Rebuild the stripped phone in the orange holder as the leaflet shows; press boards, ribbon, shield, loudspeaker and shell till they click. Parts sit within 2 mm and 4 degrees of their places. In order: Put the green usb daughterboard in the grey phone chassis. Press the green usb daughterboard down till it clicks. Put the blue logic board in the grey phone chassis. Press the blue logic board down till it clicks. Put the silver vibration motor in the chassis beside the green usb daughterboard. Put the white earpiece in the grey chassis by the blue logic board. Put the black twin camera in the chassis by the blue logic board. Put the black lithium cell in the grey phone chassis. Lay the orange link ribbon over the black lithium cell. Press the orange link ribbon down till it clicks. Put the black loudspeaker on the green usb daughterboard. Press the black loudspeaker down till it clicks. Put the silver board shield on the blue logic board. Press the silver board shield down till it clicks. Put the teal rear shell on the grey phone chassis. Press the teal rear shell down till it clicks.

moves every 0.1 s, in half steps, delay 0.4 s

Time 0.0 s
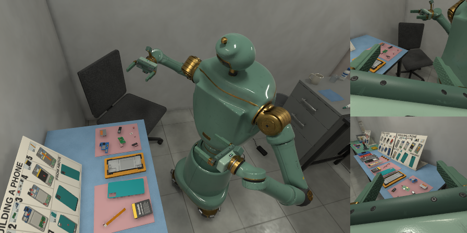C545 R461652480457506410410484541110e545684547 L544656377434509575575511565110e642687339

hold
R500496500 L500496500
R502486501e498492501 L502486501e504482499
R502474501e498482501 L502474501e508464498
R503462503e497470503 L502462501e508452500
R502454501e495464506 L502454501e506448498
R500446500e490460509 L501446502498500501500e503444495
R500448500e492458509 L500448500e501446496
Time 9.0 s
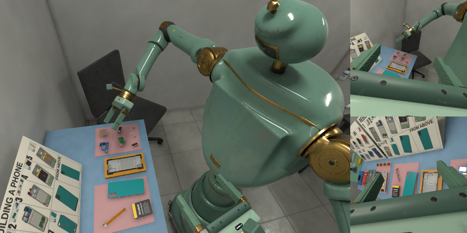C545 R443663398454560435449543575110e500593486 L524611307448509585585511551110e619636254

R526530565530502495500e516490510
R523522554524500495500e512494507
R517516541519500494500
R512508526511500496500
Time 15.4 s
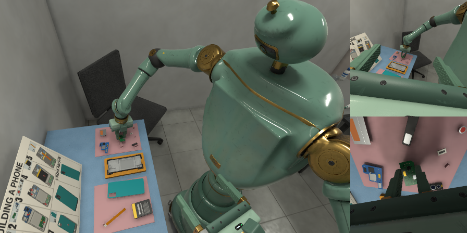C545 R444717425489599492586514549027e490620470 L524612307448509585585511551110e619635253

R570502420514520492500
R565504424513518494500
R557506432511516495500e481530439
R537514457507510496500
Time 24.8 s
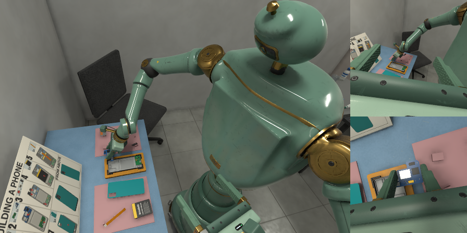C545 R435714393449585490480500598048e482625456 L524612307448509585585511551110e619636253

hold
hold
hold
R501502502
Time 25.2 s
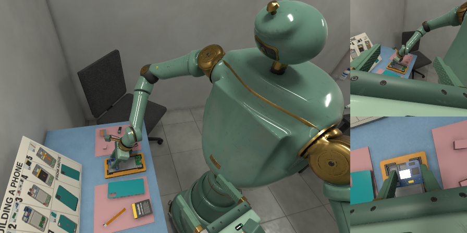C545 R440717385450585488476500597048e482630451 L524612307448509585585511551110e619636253

hold
R500502500
R500502500
hold
hold
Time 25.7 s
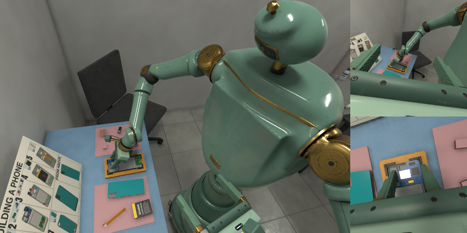C545 R440718385450585488476500597048e482630450 L524612307448509585585511551110e619636253

hold
R502500501
hold
R502500499
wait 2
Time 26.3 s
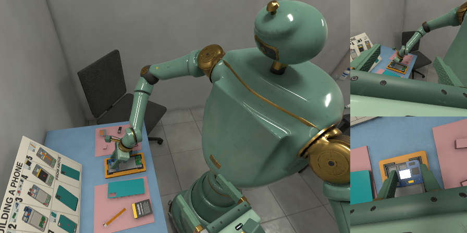C545 R440718385450585488476500597048e482631450 L524612307448509585585511551110e619636253

hold
R501498502500500500514
R501498502500500500504
R500496500
R502492499
R501492496
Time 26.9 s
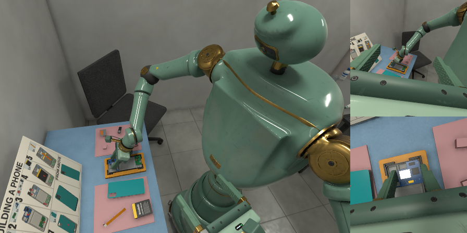C545 R441718385450585488476500597048e482631450 L524612307448509585585511551110e619636253

R496494487
R495500485500500500460
R498506492500500500460
R499510498500500500477
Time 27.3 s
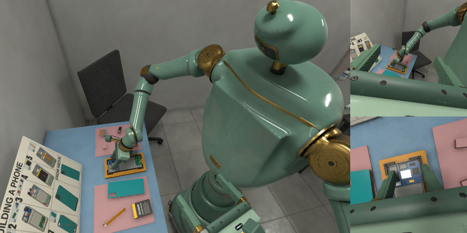C545 R441718385450585488476500597052e482630450 L524612307448509585585511551110e619636253

R501508502
R502506501
R502506499
R500504500
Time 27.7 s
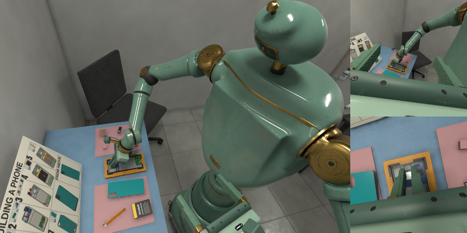C545 R440718383450586488476500597012e482631449 L524612307448509585585511551110e619636253

hold
hold
hold
R501480504
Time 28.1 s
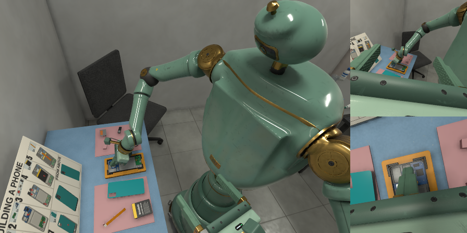C545 R440719383449585488476500597000e482632448 L524612307448509585585511551110e619636253

R503460510499504498514
R506460534498516492506
R512476561496526487508
R516488574495530483500
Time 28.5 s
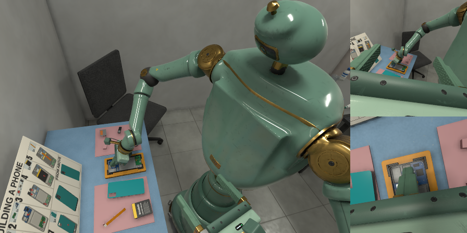C545 R440719383449585488476500597000e482632448 L524612307448509585585511551110e619636253

R517496576494532481503
R516500574494534481500
R516502574497532482500
R517500576497532482500
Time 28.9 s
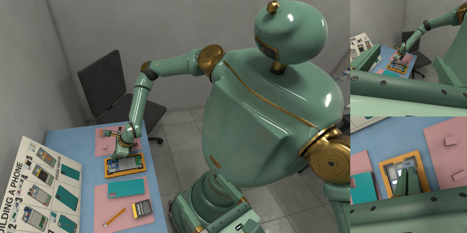C545 R442712390453588491486503599006e482627455 L524612307448509585585511551110e619636253

R517500576495532483505
R518500574495532483500
R519500576496532480503
R518500574496532480500
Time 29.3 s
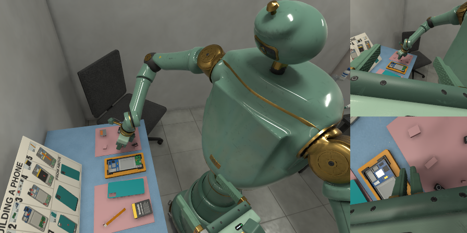C545 R445712406464593497511507599009e486621465 L524612307448509585585511551110e619636253

R516500574497532482500
R516498574495532483500
R518498574495532483505
R518498572497532482500
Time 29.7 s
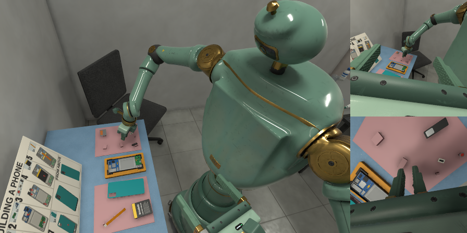C545 R449712423477597501535508593017e489615473 L524612307448509585585511551110e619636253

R517500568497530482500
R513508548496522489500
R508516527498512492500
R504512511
